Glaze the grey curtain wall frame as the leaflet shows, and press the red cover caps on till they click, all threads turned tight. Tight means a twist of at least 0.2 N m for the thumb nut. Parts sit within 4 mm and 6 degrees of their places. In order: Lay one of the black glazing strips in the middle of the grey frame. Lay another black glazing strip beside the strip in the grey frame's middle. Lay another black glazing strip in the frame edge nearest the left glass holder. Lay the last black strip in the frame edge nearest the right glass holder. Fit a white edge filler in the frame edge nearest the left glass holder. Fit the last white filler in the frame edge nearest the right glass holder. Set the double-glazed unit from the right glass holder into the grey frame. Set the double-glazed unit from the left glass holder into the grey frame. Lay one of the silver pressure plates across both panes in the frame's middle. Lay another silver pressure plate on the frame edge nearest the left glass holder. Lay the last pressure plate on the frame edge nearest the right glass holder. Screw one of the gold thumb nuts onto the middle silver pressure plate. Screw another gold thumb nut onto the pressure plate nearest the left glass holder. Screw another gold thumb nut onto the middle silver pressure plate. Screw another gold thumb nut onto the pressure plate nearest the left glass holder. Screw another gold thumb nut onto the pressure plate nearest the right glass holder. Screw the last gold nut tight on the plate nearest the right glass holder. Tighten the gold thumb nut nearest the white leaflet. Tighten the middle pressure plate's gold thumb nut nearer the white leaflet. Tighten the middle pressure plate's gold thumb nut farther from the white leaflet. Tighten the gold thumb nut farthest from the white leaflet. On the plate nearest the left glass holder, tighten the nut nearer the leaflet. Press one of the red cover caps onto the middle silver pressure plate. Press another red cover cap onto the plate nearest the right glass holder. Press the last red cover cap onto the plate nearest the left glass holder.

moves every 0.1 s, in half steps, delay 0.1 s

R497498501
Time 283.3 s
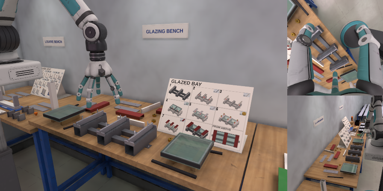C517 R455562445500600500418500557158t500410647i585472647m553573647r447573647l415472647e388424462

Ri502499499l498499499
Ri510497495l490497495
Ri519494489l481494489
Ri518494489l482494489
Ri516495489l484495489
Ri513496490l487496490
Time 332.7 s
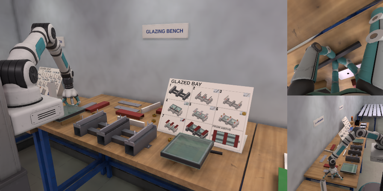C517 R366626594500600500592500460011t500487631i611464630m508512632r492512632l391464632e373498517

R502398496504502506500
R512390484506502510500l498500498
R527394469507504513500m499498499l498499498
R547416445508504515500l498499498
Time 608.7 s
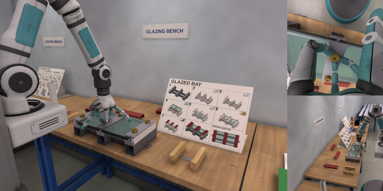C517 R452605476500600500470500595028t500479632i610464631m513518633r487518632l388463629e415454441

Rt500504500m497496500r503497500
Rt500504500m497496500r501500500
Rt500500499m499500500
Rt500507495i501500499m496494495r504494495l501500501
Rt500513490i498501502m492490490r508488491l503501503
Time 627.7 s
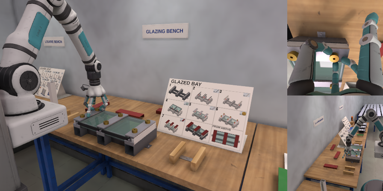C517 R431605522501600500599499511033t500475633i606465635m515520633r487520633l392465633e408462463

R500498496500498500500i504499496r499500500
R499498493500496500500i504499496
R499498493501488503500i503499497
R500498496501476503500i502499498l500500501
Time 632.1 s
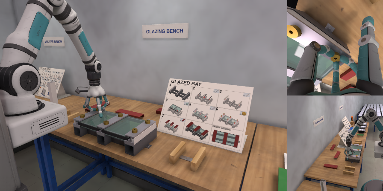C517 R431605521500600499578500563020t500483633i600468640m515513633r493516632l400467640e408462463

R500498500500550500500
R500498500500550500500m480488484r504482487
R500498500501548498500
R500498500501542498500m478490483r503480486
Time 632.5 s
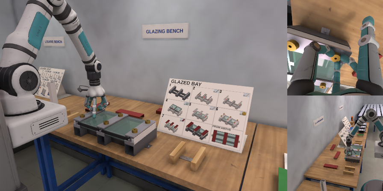C517 R431605521500600499594500534021t500483633i600468640m517511633r495518632l400467640e408462463

R502498496500536500500
R503498495501524503500m479492484r503478485
hold
R501498494500504500500
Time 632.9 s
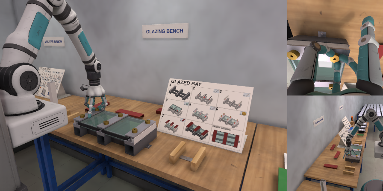C517 R430605522500600500599500514020t500484633i600468640m515508632r494519632l400467640e408462463

Rt501519482m479495484r502477485
hold
Rt501519483m478495485r502476485
Rt501519482
Rt501519482m478496484r501475484
Rt501519482m477496484
R502498492t502519483
Rt502519483m477497485r501474484
Rt502519482
Rt502519482r501474483
Rt502519482m477497485r501474483
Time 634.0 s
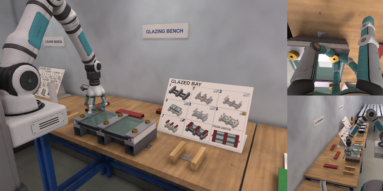C517 R431605523501600500599499514019t500484633i600468640m514509632r493519633l400467640e408462463

Rt502519482m477498485r501473483
Rt502519482r500473482
Rt502519482m476498485
Rt502519482
Rt502519482m476499485r500472482
Rt503519482
Rt503519482r500472481
Rt501513490m491495493r501482489
R501498489t500503498m501497499r500497498
Rt500500499m502499501r500501500
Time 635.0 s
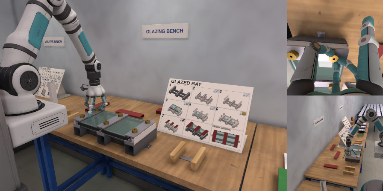C517 R431605523501600500599499514018t500483633i600468640m507514632r493518633l400467640e408462463

R501496489t500499500m503499501r499501500
R500492491m503499500r499502500
R499486493t500499499m503499499r499502500
R500476496500490500500t500496499m504500499r497504500
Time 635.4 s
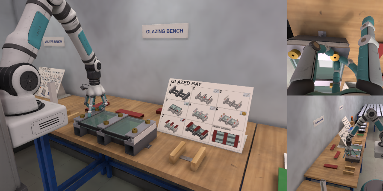C517 R431604522500600500599500513023t500481634i600468640m512514634r492519633l400467640e408461462

R501462498500462500500t500493499i506498496m505505499r495503500l494498496
R501456498500436500500t500495500m503506500r495501500
R499466497500418500500i510496492m500505500r496499500l490497492
R500478496499424502500i508497493r498498500
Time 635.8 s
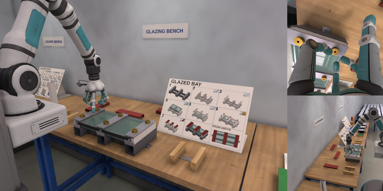C517 R431596522501600500590499544033t500475633i603467638m516518632r488522633l397466638e406459458

R502490496499456502500l493498494
Ri506498494r499499500l496499496
Ri507498494l497499497
Rl497499497
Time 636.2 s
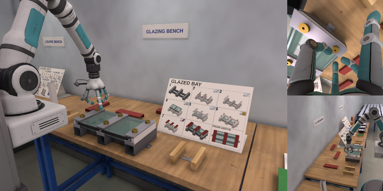C517 R431595522500600500574500568033t500475633i607465634m515519632r486520633l390464632e406458456

hold
Ri503499497m500501501
Rt500495504m503505505r497504504
Rt500478513m513519514r486518514
Rt500458516m524534516r476533516
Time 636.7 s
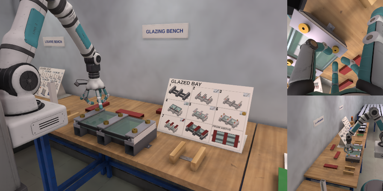C517 R431595522500600500574500567034t500475634i612464630m515520634r485520633l389464631e406458456

Rt500448510m531543510r469543510
Rt500458502m528538501r473538501
Rt500473497
hold
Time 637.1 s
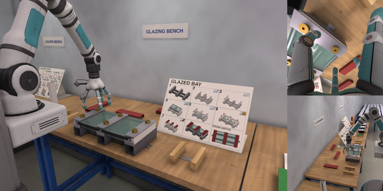C517 R431595522500600500574500567137t500423649i611464631m545562649r455561649l389464631e406458456

Rr497504499
hold
Rt500499500
Rt500502500m499499500r500499500
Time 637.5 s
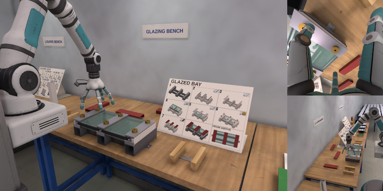C517 R431595522500600500574500567158t500410646i611464631m553572646r447573647l389464631e406458456

R501498498500496500500t500507500m497496500r503496500
R501498498500492500500t500511500m495494500r505494500
R499500497500490500500t500511500m494492500r506492500
R499500497502488501500t500509500m494492500r506492500
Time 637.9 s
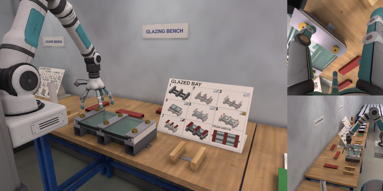C517 R431595522500600499572500569153t500417647i611464631m550569647r450569647l389464631e406458457

R501502498502486501500t500507500m494491500r506491500
R502502496500484500500t500505500m493491500r506491500
R502502496500484500500t500505500m493491500r506491500
R499500497501484498500t500505500m493491500r506491500
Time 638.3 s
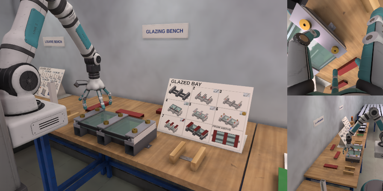C517 R431595522500600500565500576129t500427647i611464631m543558647r457559647l389464631e406458457

R499500497500484500500t500506500m493490500r507491500
R499500497500486500500t500507500m493490500r507491500
R502502496500486500500t500508500m493490500r507491500
R502502496500484500500t500508500m493490500r507491500
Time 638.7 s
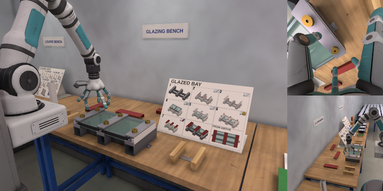C517 R431596522500600500556500583107t500434647i611464631m534547647r465549647l389464631e406458457

R502502496500484500500t500508500m493490500r507490500
R501502498500486500500t500508500m493490500r507490500
R499502497500486500500t500509500m493490500r507490500
R501500498502484501500t500510500m493490500r507490500
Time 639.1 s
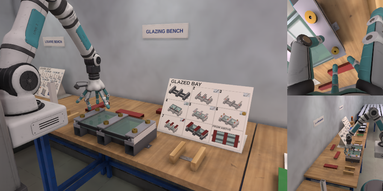C517 R431596522500600500546500589082t500444647i611464631m526536647r473538647l389464631e406458458

R501500498502484501500t500511500m493490500r507490500
R502502496500486500500t500511500m493490500r507490500
R500502496500486500500t500511500m497495500r504495500
R499500497500484500500t500511500m497496500r504495500
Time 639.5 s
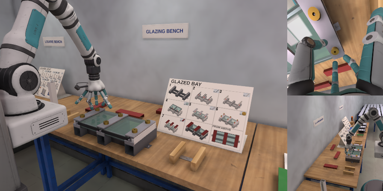C517 R431597522500600500535500594056t500456647i611464630m518525647r481527647l389464631e406459458

R501500498500484500500t500511500
R501502498500486500500t500511500
R501502498500486500500t500506497i501500499m496495497r504494497l499500499
R501500498500484500500t500501500m499500500r501499500
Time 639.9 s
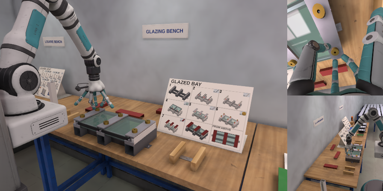C517 R431598522500600500524500597040t500470647i612464630m516521647r484522647l389464631e407459458

R500502496500488500500t500502500
R500504496t500508498i501500499m497495498r503495498l499499499
R501508498502498501500t500499500i502499498m501501500r499501500l498499498
R501508498t500500501i503499497l497499497
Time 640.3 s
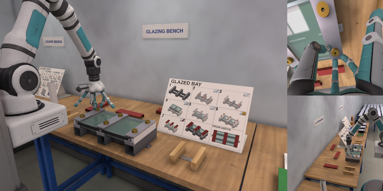C517 R431599522500600500516500599034t500474646i610465632m514520646r486520647l390464632e407459459

R502508496500498500500
R500508496
R499506497500498500500
R501504498
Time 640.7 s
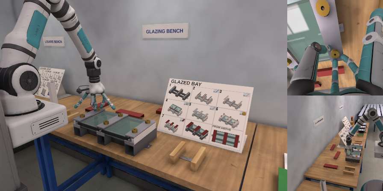C517 R431601522500600500515500599035t500474647i611464631m515521646r485521646l389464631e407460460

R501502498501498498500
hold
R500500496500498500500
hold
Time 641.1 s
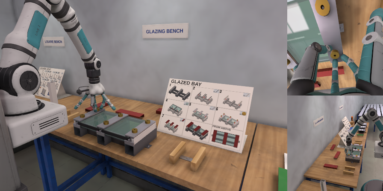C517 R431602522501600500514500599036t500474647i611464631m515521646r485521646l389464631e407460461

R501498498
Rt500499500
Rt500501500i502499498
Rt500505500m498497500r502497500
Rr503496500
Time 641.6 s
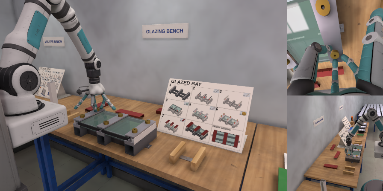C517 R431602522500600500513500599035t500474647i611464631m515521646r485521646l389464631e408460461

Rt500505500
Rt500505500m497496500r503496500
Rt500505500r503496500
Rt500503500m497497500r503496500
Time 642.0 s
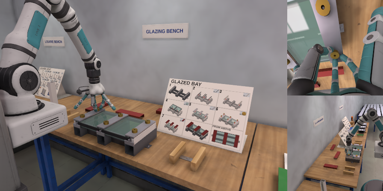C517 R431602522500600500513500599026t500480647i612464630m513518646r487517647l389464631e407460461

Rt500500499m497496500r502498500
R501500498m499498500r500500499
Rt500511495i499500500m496495497r505494496l499500499
Rt500522488i497501503m491488491r510486491l502500502
Rt500526484i494502505m488484488r513482488l505502504
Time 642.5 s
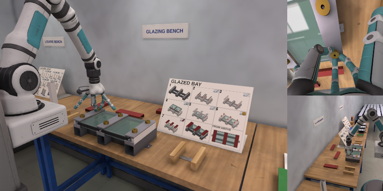C517 R431602522500600500513500599021t500481647i612464630m511515647r489515647l389464631e407460461

Rt500521487i493502505m490486490r511484489l507502506
Rt500522486i493502505m489485489r511483488l506502505
Rt500524485i494502505m488484488r512482487l506502505
Ri494502504
